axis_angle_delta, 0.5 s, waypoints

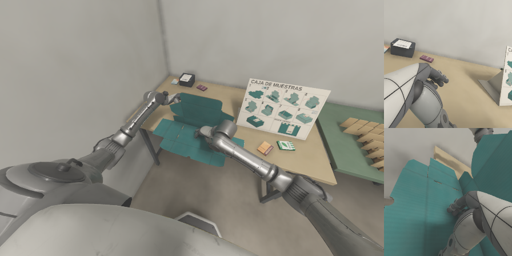R 562 109 797, 3 1 -100, 47 88 2, 99, tips 9 -6 134, 25 109 136, 7 109 135, -11 109 131. L 722 263 904, 7 -80 -60, -100 -8 -1, 100, tips 10 4 133, 25 -112 135, 7 -113 135, -11 -113 131. Base. Camera 128 27 1438, 61 22 -76, 33 -94 0

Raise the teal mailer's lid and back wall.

right position: -0.4 -0.1 -0.6; rotation: -0.42 -0.91 0.00 17.7; gripper: 9.9; thumb: 0.0 0.0 -0.1; index: 0.0 0.0 0.0; middle: -0.2 -0.1 0.1; ring: 0.0 0.0 0.0
left position: -5.2 -0.3 -2.0; rotation: 0.98 0.15 -0.16 5.3; gripper: 10.2; thumb: 0.0 0.2 0.0; index: 0.0 -0.1 0.0; ring: 0.0 0.0 0.0
base: 0.0 0.0 0.0
